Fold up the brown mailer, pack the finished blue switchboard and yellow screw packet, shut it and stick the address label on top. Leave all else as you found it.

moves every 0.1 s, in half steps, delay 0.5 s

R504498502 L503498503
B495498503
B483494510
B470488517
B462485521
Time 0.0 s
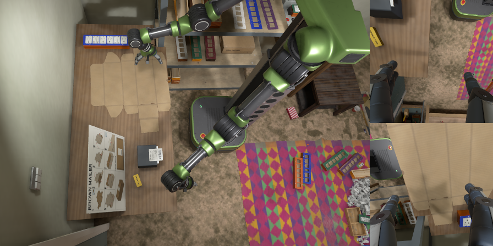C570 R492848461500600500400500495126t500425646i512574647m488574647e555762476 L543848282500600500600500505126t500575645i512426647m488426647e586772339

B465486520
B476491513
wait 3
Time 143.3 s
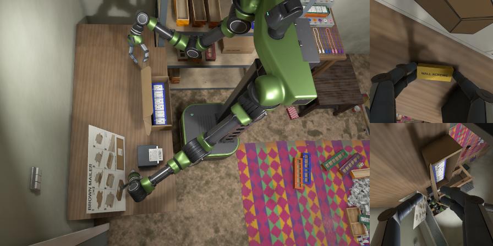C570 R480843460527559424591459500034t500474645i512525647m488525647e560833482 L485887289509600502460502591069t500552645i512465647m488465647e557814321

Lt500484499i500507498m500507498
L503496500t500485499i500510498m500510498
Lt500485500i500513498m500512498
Lt500487500m500513498
hold
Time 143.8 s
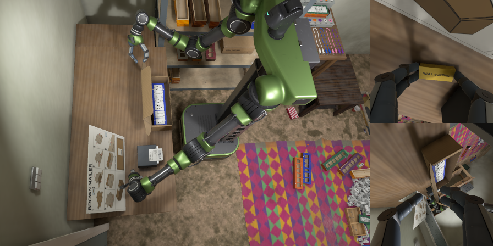C570 R480843460527559424591459500034t500474645i512525647m488525647e560833482 L485887289509600502460502591066t500551646i512468647m488468647e557814321

Lt500486500m500512498
L503484503
L503462503
L506452489490508501500
L514460465472526505500
L523474448457542507500
L529480440449552507500
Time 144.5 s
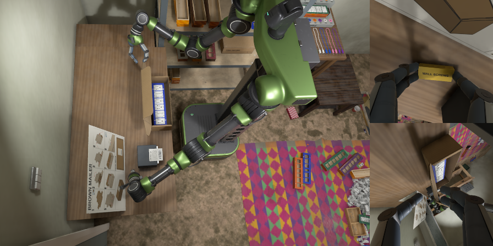C570 R480843460527559424591459500034t500474645i512525647m488525647e560833482 L485886288509600502460502591064t500549645i512468647m488468647e557814321

L533482444447558506500
L535480450446560504500
L536478463449564501500
L536476474452564499500
L537476490453566494500
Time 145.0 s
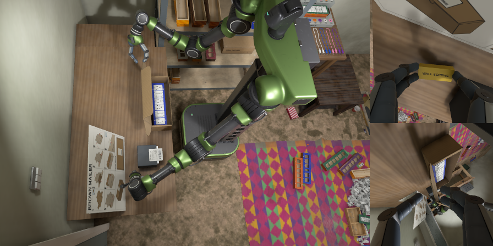C570 R480843460527559424591459500034t500474645i512525647m488525647e560833482 L487880282505599485473516595064t500550645i512469647m488468647e561819325

L535478502456568492500
L535478517461570488500
L533478529464570485500
L533478543465572483500
L531478553468572481500
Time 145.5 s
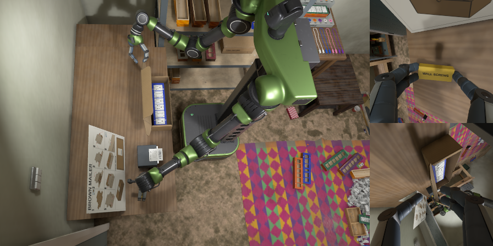C570 R480843460527559424591459500034t500474645i512525647m488525647e560833482 L494875273488587452514549586064t500550645i512469647m488468647e570829333

L529478563469572479500
L526478569471572478500
L525478576474572475500
L523476580475572474500
L522474584474570472500
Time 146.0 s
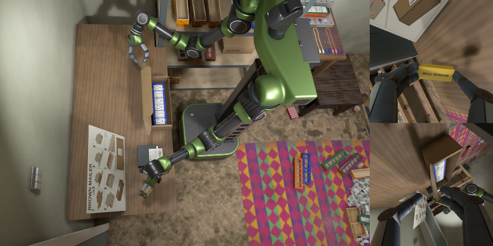C570 R480843460527559424591459500034t500474645i512525647m488525647e560833482 L500871277467574441555565552064t500550645i512469647m488468647e583837344

L520474588474570472500
L520474591474570470500
L520474594475570468500
L519474595475570468500
L519474598475570468500
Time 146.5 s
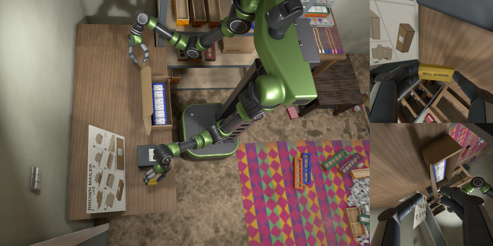C570 R480843460527559424591459500034t500474645i512525647m488525647e560832482 L504866292450570449580560504064t500550645i512469647m488468647e595841354

L519474598474570467500
L517474600475570465500
L516474601475570465500
L513476604478568465500
L511480605478570465500
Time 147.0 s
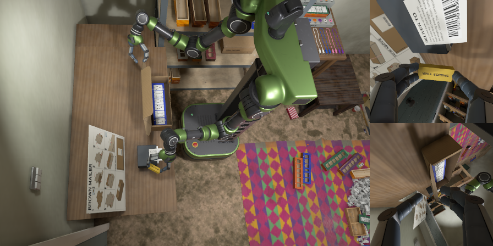C570 R480843460527559424591459500034t500474645i512525647m488525647e560832482 L508861311444574463580538454064t500550645i512469647m488468647e605843360

L510484609480570467500
L508488613481570466500
L505494619484570466500
L504500623488572464500
L501506629491572464500
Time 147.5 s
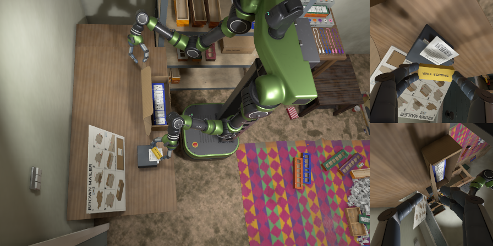C570 R480843460527559424591459500034t500474645i512525647m488525647e560832482 L511856333448582477553509416064t500550645i512469647m488468647e610843361

L502514633495572463500
L503520637500572462500
L503526640504570460500
L506530643508570459500
L507526618508556465500
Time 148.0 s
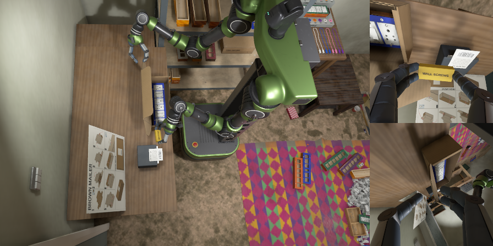C570 R480843460527559424591459500034t500474645i512525647m488525647e560832482 L512855357461592489505490401064t500550645i512469647m488468647e607843362

L506516574506536478500
hold
hold
hold
L501500499503500500500
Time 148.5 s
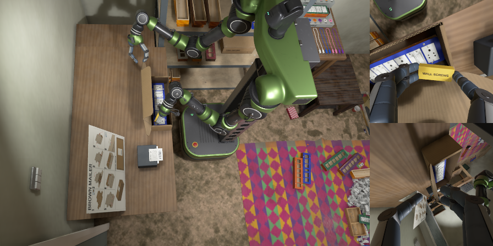C570 R480843460527559424591459500034t500474645i512525647m488525647e560832482 L512860386486599503454496411064t500550645i512469647m488468647e598842368

hold
hold
L504522499
L507544499500502500500
L507558499
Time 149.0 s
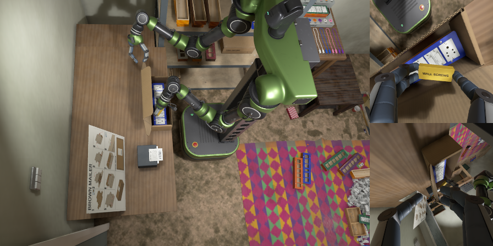C570 R480843460527559424591459500034t500474645i512525647m488525647e560832482 L513862393494600506445502417064t500550645i512469647m488468647e597842369

L507556499
L504546499500502500500
L504536499
hold
hold
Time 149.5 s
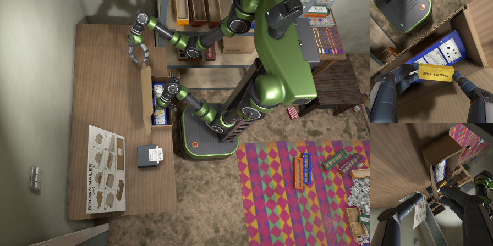C570 R480844461527559424591459500034t500474645i512525647m488525647e560832482 L513866393494600507444503417064t500550645i512469647m488468647e599842368

L501502499
hold
hold
L501498499t500492500i500506499m500505499
L501496499t500501500i500501500m500501500
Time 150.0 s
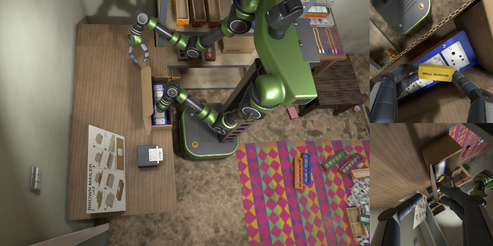C570 R480844461527559424591459500034t500474645i512525647m488525647e560832482 L514874393495600507443503418064t500550645i512469647m488468647e601842366

Lt500502500i500499500m500499500
Lt500502500i500497500m500497500
Lt500503500i500496500m500496500
L501494499t500507500i500488500m500488500
L503476497t500505500i500485500m500485500
L504454496t500501500
L506436495t500496500
L506434495t500494500
L506452495t500494500
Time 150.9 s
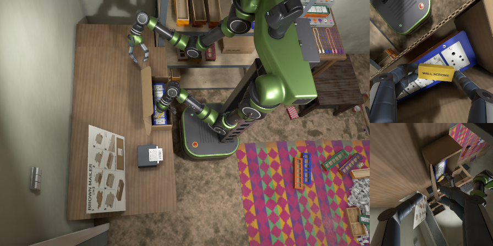C570 R480843461527559424591459500034t500474645i512525647m488525647e560832482 L514874393495600507443503418075t500555645i512463647m488463647e601842366

L506472497
hold
hold
hold
L501500499
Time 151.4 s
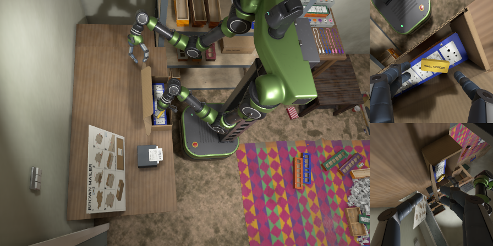C570 R480843461527559424591459500034t500474645i512525647m488525647e560832482 L515863392494600507443502418084t500552645i512451647m488451647e599842368

hold
hold
L500500497
hold
L500500497
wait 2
L510482447508508509500t500491500i500508500m500508500
L521464394519516518500t500487500i500511500m500512500
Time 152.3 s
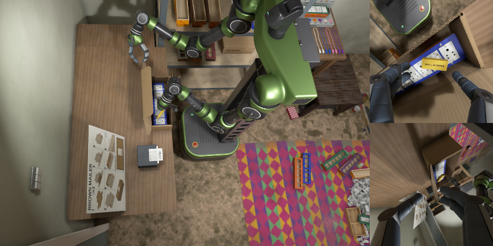C570 R480843461527559424591459500034t500474645i512525647m488525647e560832482 L515862392495600507443503418082t500550645i512451647m488451647e598842368

L531450352529522522500t500488500i500511500m500512500
L533446340536524524500t500488500i500512500m500512500
L510450342540524522500t500488500i500512500m500512500
L479456347540526520500t500490500i500512500m500511500
L440458355539528515500t500496499i500503499m500503499
L415460363538534511500t500498500i500503500m500502500
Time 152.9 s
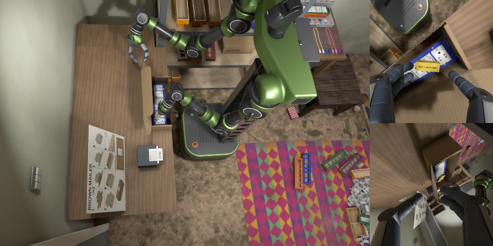C570 R480844461527559424591459500034t500474645i512525647m488525647e560832482 L516858379489598516438506422062t500539645i512460647m488461647e607843362

L400460391541542505500t500497499i500503499m500503499
L397462424548548501500t500492499i500507499m500507499
L416468478557548496500t500499500i500501500m500501500
L440478527563544490500t500496499i500504499m500503499
L468488542550530491500t500503501i500499501m500499501
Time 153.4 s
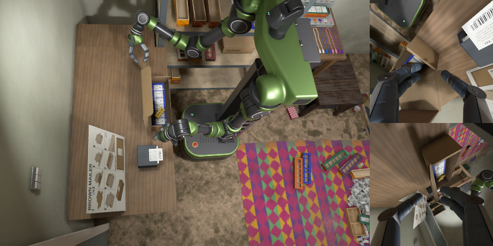C570 R480843461527559424591459500034t500474645i512525647m488525647e560832482 L510849350485587546423518439039t500528645i512472647m488472646e602843358

hold
hold
L501496504i500499500
hold
hold
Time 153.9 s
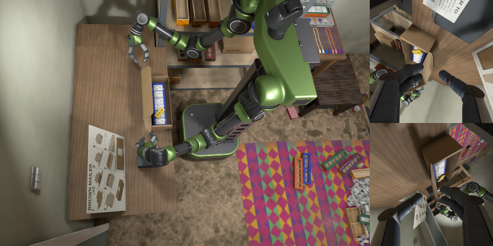C570 R480843460527559424591459500034t500474645i512525647m488525647e560833482 L495844345507564577410538477029t500523644i512477646m488476646e578835343

hold
hold
L503498503
hold
hold
L501500501
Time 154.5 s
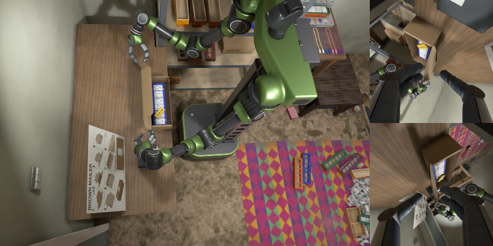C570 R480843460527559424591459500034t500474645i512525647m488525647e560833482 L494843347509560580410539481034t500526645i512475647m488475647e577834343

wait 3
R507508490500498500500t500505500i500495500m500494500 L503508511500504500500t500495500i500505500m500505500
R510516479497494500500 L499516523501506499500
R515524472496492501500t500505500i500495500m500494500 L499524531504508499500t500495500i500505500m500505500
R515526469494492500500t500505500i500495500m500494500 L499526534504508499500t500495500i500505500m500505500
R516528468494492500500t500505500i500495500m500494500 L500528535504508499500t500495500i500505500m500505500
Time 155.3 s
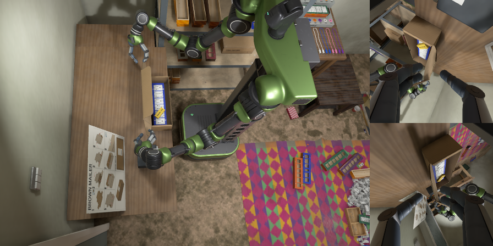C570 R480843460527559424591459500034t500474645i512525647m488525647e560833482 L494843347509560580410539481034t500526645i512475647m488475647e577834343

R516526471494492500500t500505500i500495500m500494500 L500526535504508499500t500495500i500505500m500505500
R513520479t500505500i500495500m500494500 L499520525t500495500i500505500m500505500
R509510489t500505500i500495500m500494500 L501510513t500495500i500505500m500505500
R504502496500498500500t500505500i500495500m500494500 L503502506500502500500t500495500i500505500m500506500
Rt500505500i500495500m500499499 Lt500495500i500505500m500506500
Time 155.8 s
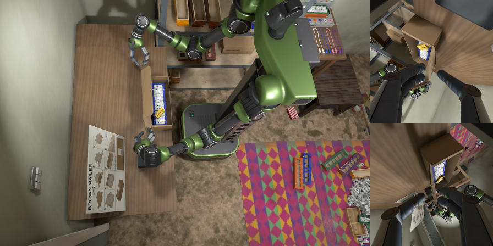C570 R482847456530558424591459505020t500481646i512519647m488517647e562834480 L494847352513558580410540485020t500519645i512481647m488482647e577835345

Rt500505500i500495500m500501499 Lt500495500i500505500m500506500
Rt500505500i500495500 Lt500495500i500505500m500506500
Rt500502500i500499500m500499500 Lt500499499i500501499m500502499
Rt500507496i500494497m500493498 Lt500492496i500506497m500507496
Rt500514492i500488494m500487495 Lt500485491i500512494m500513493
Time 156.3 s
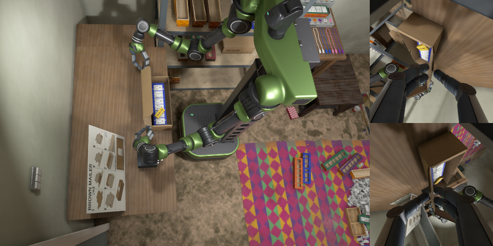C570 R484850452533556424591459509005t500488646i512512647m488510647e564834479 L494850356516557581409541489005t500511645i512489647m488489647e577835346

Rt500519488i500483491m500484492 Lt500480489i500515493m500517492
Rt500518490i500484492m500485493
Ri500484492 Lm500516492
hold
hold
R511494500508520503500 L511496500490480501500
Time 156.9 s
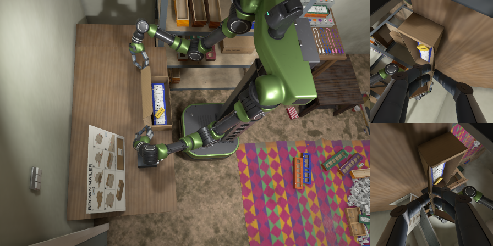C570 R484851452533556424591459509000t500493645i512508646m488508646e564834479 L494850356516557581409541489000t500508644i512493646m488493647e577835346

R523490501517542506500 L523492503482460504500
R534486498524558511500 L532488508476444506500
R540486495524564513500 L538486511474436508500
R540486493524564516500 L536486515476434509500
R537488490522564515500 L535488517474434511500
R537488487521566516500 L533490521476434512500
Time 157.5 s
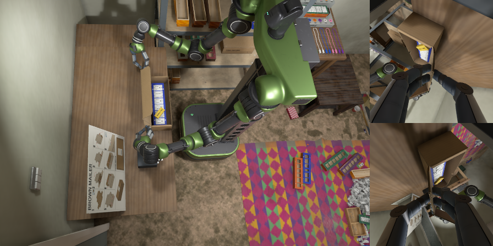C570 R485850452526559424591460499000t500494644i512508646m488508646e568836478 L494850356509560579411540480000t500507644i512493646m488493646e581837348

R539490483519566518500 L535492522477434514500
R539492480518566519500 L535496525480434516500
R539494477516566520500 L533498526481434518500
R537496476515566522500 L532500528482434519500
R533498474514566523500 L529504528482434519500
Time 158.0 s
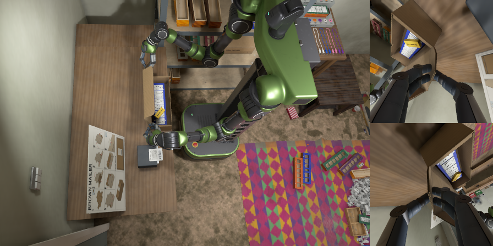C570 R491848452485572433583472452000t500493644i512508646m488508646e591842472 L500848359472573563428527436000t500508644i512494646m488493646e602842358

R532502473511566523500 L526506528485434519500
R531504471509566524500 L525508529487434521500
R528506471505566526500 L520510530489432524500
R526508470504564527500 L519512529492434527500i500512494m500518491
R528512474499554534500 L521516525493444534500
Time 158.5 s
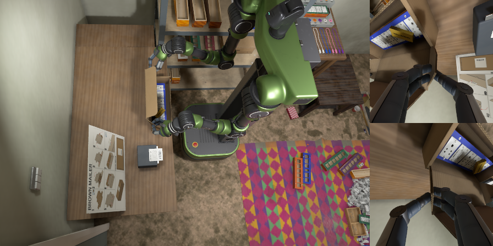C570 R498848449449575458554490416000t500493644i512508646m488507645e611843473 L506847363441574532463510408000t500508644i512494645m488493646e623842361

R532518478497542541500 L526522519496458542500
R537528487496526554500 L535530514496474554500
R543538493494514561500 L541538508495486562500
R542546498492504568500 L541544505495496568500
R540552501494500569500 L538548502494500569500
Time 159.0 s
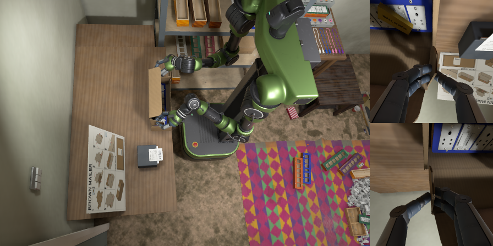C570 R503848445424564490512499401000t500493644i512508646m488507646e614842479 L511848368423563495507501400000t500507644i512494645m488492646e626842355

R534558501494498569500 L534552504492502571500
R527560499494496566500 L528550504494502566500
R518548499496496548500 L518536505496502548500
L508520503499502528500
hold
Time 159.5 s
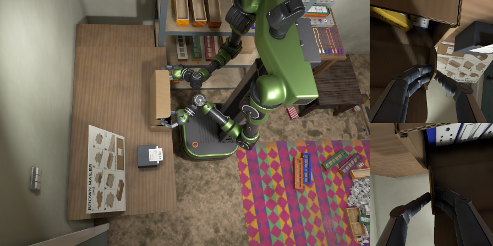C570 R511853444403526499500497400000t500493644i512508646m488507646e620839492 L518854369405526483518503402000t500507644i512494645m488492646e635838343

L501500501
R499512499
hold
L497498500
R493512498 L494498500 B498500500
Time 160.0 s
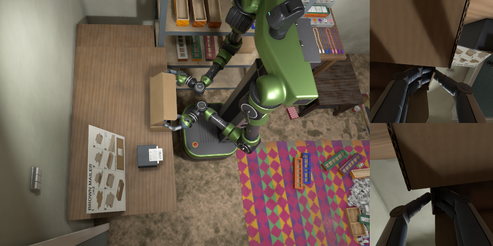C570 R515859444400494498503494400000t500493644i512508646m488507646e620838495 L521861370401495484516506401000t500507644i512493645m488493646e634838340

R489512497 L492498500 B496500500
R483510497 L487498498 B494500500
R480510497 L483498500 B492500500
R475510496 L477498499 B490500500
R473510498 L475498499 B489500500
R469510496 L470498498 B488500501
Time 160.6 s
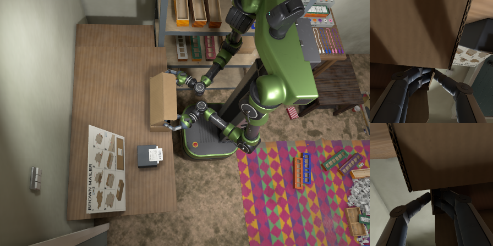C570 R515859444400494498503494400000t500493644i512508646m488507646e620838495 L521861370401495484515506401000t500507644i512493645m488493646e635838341

R466510496 L466498496 B486500501
R465510495 L463498496 B485500500
R463508496 L462496498 B485500500
R462508495 L462498498 B484500500
R460508496 L459498497 B484500500
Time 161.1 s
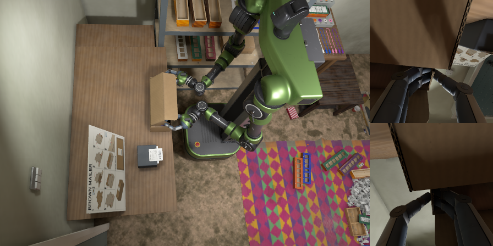C570 R515859444400494497503494400000t500493644i512508646m488507646e625839492 L522861370401495484516506401000t500507644i512493645m488493646e639839345

R462508498 L460498496 B484500500
R462508498501502499500 L460498499 B485499500
R465508498 L462498498 B485499500
R466508499 L463498499 B486500500
R469508499 L468498498 B488500501
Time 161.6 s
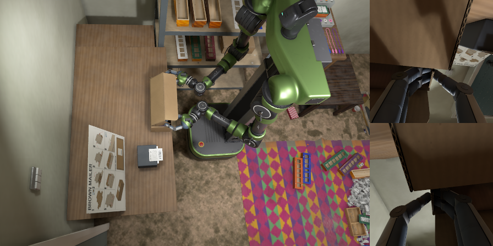C570 R515859444400494497503494400000t500493644i512508646m488507646e631841487 L523861370401495484516506401000t500507644i512493645m488493646e644841351

R473508498 L472498499 B489500501
R475508496500500497500 L475498499 B490500500
R479510498 L477498499 B492500500
R483510500 L483500500 B494500501
R489508497i500485493m500485492 L489500497 B495500501
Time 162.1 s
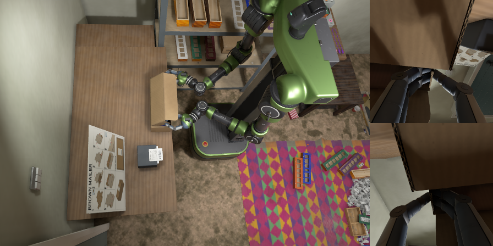C570 R516859444400494498503494400000t500493644i512508646m488508646e635842483 L522861370401495484516506401000t500507644i512493646m488493646e648842356

R495508494
hold
R500508497
hold
L503498497500500500500
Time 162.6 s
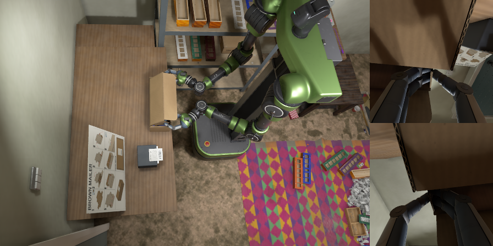C570 R514859445400494498503494400000t500493644i512507646m488508646e637842481 L521861371401495484516506401000t500507644i512493646m488494646e648842358

hold
hold
R503500497500500500500t500517491m500486493 L501500499
R506500497t500508496i500493497m500493497
R507500499t500499500i500501500m500499500
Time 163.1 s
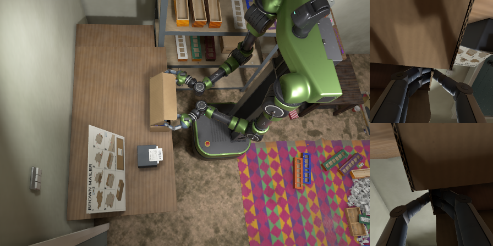C570 R514859445400494498503494400000t500493644i512507646m488508645e637842481 L521861371401495484516506401000t500507644i512493646m488493646e649842358

R510504499t500498500i500502500m500501500
R507504499t500498500i500503500m500502500
Rt500498499i500504500m500504499
R507502499t500491500i500509500m500509500
R531502498t500480500i500517501m500517501
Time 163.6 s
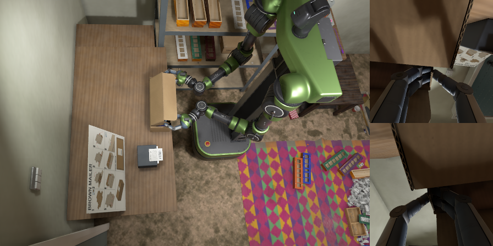C570 R515859445400493498503494400000t500492645i512508646m488508646e637842481 L521861370401495484516506401000t500507644i512493646m488493646e649842358

R558504500t500475501i500522501m500523501
R579504499t500474501i500525501m500526501
R586506507502500496500t500478500i500524500m500523500
R580516540509504478500
R563520578515510455500
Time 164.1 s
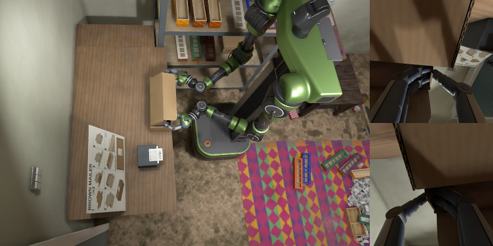C570 R516859445400494498503494400020t500481645i512517646m488518646e638842482 L521860371401495484516506401000t500507644i512493646m488493646e649842358

R524498604512520439500t500498500 Lt500482490i500513495
R483464607503526431500
R445422582495518428500m500501500
R425394549491502429500
R428386502492474436500
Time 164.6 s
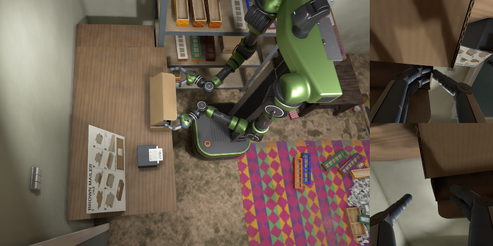C570 R532862450400505500500498400079t500451645i512547647m488547647e647839493 L521860371401495484516506401000t500507644i512493646m488493646e649842358

R440394466499452446500
R461412435507436458500
R477432417514428465500
R490452408519424471500
R497468404522424474500
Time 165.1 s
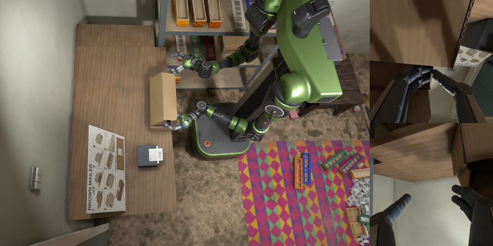C570 R522849465415552505493498400081t500450645i512548647m488548647e644841482 L521860370401495484516506401000t500507644i512493646m488493646e649842358

R503484401525424474500
R506494401528426474500
R507508403528426471500
R507518405529428470500
R504526411529432464500
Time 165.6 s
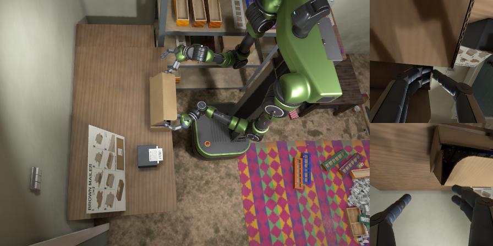C570 R517836449437573474540503408081t500450645i512548647m488548647e627843473 L521860371401495484516506401000t500507644i512493646m488493646e649842358

R501532417531436460500
R495532428530442453500
R492530442528450448500
R493518463521466461500
R498508480512482478500
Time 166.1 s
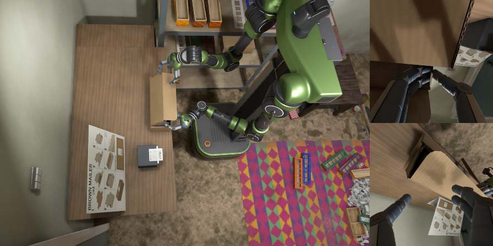C570 R519839429471590466581504441081t500450645i512548647m488548647e612841466 L521860371401495484516506401000t500507644i512493646m488493646e649842358

hold
hold
hold
hold
hold
